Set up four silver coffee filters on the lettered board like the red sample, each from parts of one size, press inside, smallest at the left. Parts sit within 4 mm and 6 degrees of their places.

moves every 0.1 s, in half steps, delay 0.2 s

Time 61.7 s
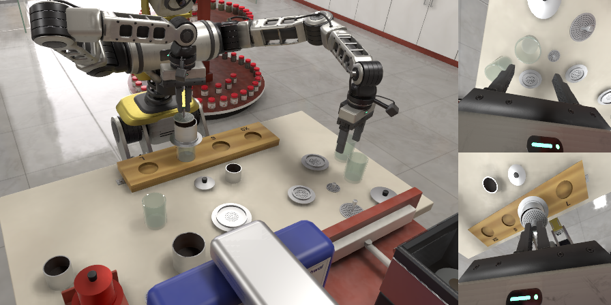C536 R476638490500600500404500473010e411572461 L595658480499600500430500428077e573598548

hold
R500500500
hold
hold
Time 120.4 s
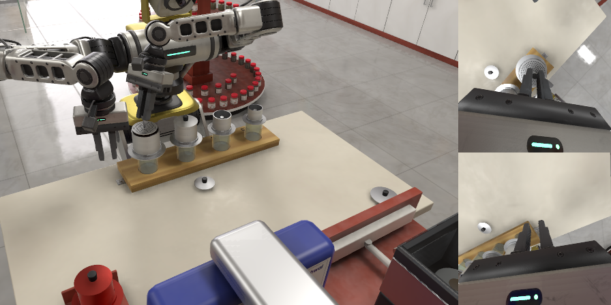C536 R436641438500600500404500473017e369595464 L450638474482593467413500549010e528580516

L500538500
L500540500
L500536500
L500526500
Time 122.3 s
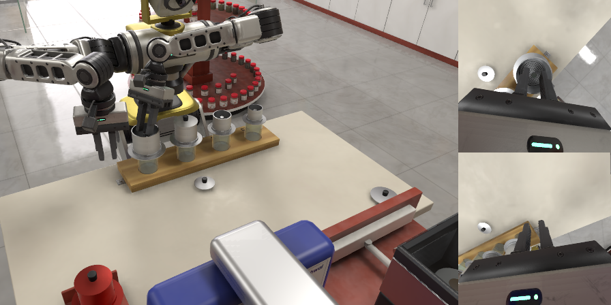C536 R436641438500600500404500473017e369595464 L451641474481593467413500549021e529582515

L529456494507472497515
L533476493507466497500
L534490491509464497500e494480511
L535502493509464497500
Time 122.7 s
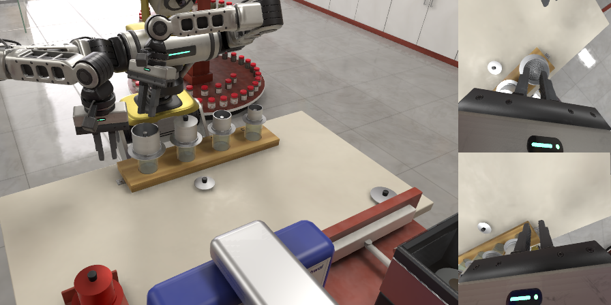C536 R436641438500600500404500473017e369595464 L456630473489594468405500532036e528577518

L535508493509464497500
L535514493508464499500
L533518493510464500500
L533520495510464500500
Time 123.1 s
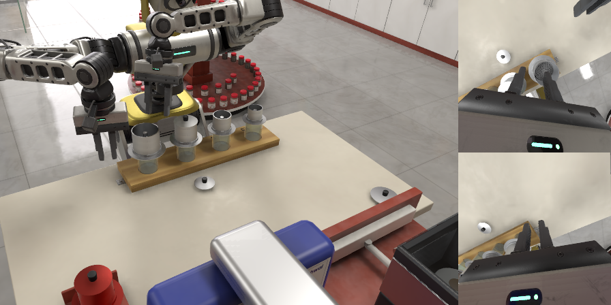C536 R436641438500600500404500473017e369595464 L463632471498596473400500505036e528575519

L533524495508464499500
L533528495508464501500
L533530495508464503500
L531532495508466503500
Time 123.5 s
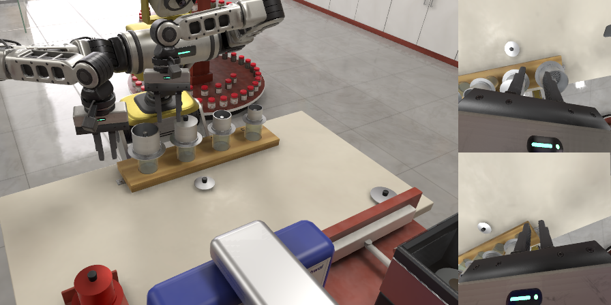C536 R436641438500600500404500473017e369595464 L470636470504598479402500480036e529576519

L531534495508466503500
L531538493508464503500
L531542493508464503500
L531546495507464505500e511514496
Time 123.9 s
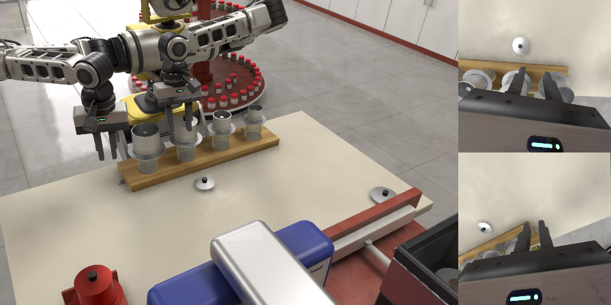C536 R436641438500600500404500473017e369595464 L478645469506599488412500452036e532580518

L531550495507464505500e513518496
L529554494507466505500
L529560494507466507500
L529562494505466507500
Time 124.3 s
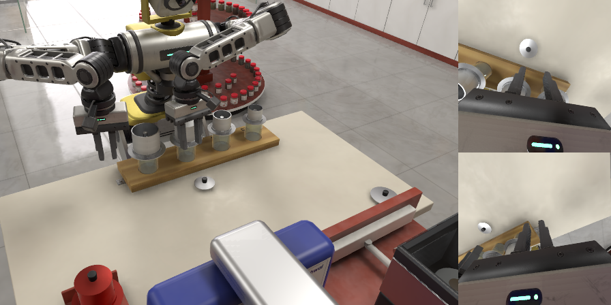C536 R436641438500600500404500473017e369595464 L484654468505600495427500432036e535585516

L525564494503470507500
L519558495503476505500
L515548496502482502500
L509526497500490502500
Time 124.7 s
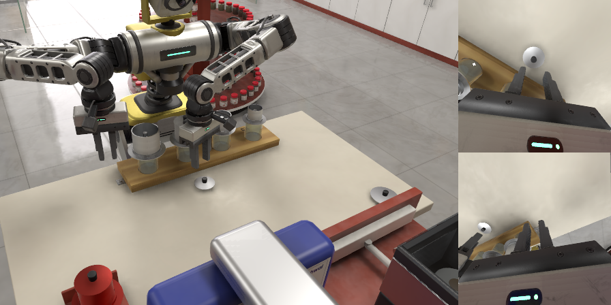C536 R436641438500600500404500473017e369595464 L490668466501600499445500416036e538592515

L504508501
hold
hold
hold
